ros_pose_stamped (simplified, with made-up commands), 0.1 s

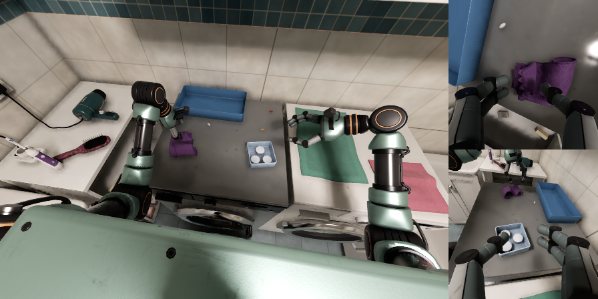R 517 -172 1034, 17 83 -53, 98 -8 19, 46, tips 0 -32 145, 12 30 147, -12 30 147. L 541 266 939, 26 -9 -96, -93 -30 -22, 51, tips 0 37 145, 12 -32 146, -12 -31 146. Base. Head 9 57. Camera 122 10 1482, 53 8 -84, 15 -99 0
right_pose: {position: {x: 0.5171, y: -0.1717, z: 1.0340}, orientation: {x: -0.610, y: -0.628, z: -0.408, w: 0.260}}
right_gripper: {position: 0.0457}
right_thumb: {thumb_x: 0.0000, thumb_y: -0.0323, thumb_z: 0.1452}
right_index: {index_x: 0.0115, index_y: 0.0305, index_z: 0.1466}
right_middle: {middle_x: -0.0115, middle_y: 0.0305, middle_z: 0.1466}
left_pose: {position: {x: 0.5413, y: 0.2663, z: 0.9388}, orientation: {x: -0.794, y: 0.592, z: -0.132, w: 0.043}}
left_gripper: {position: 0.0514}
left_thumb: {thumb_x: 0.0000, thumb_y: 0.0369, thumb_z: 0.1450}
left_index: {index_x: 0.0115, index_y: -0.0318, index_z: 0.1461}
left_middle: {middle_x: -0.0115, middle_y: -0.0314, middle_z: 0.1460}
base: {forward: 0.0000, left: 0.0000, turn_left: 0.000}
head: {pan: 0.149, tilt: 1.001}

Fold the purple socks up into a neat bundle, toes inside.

right_pose: {position: {x: 0.5173, y: -0.1720, z: 1.0338}, orientation: {x: -0.610, y: -0.628, z: -0.408, w: 0.261}}
right_gripper: {position: 0.0461}
right_thumb: {thumb_x: 0.0000, thumb_y: -0.0319, thumb_z: 0.1447}
right_index: {index_x: 0.0115, index_y: 0.0314, index_z: 0.1465}
right_middle: {middle_x: -0.0115, middle_y: 0.0314, middle_z: 0.1465}
left_pose: {position: {x: 0.5423, y: 0.2667, z: 0.9319}, orientation: {x: -0.802, y: 0.583, z: -0.118, w: 0.051}}
left_gripper: {position: 0.0557}
left_thumb: {thumb_x: 0.0000, thumb_y: 0.0365, thumb_z: 0.1451}
left_index: {index_x: 0.0115, index_y: -0.0360, index_z: 0.1466}
left_middle: {middle_x: -0.0115, middle_y: -0.0358, middle_z: 0.1465}
base: {forward: -0.0001, left: 0.0001, turn_left: 0.000}
head: {pan: 0.147, tilt: 1.000}
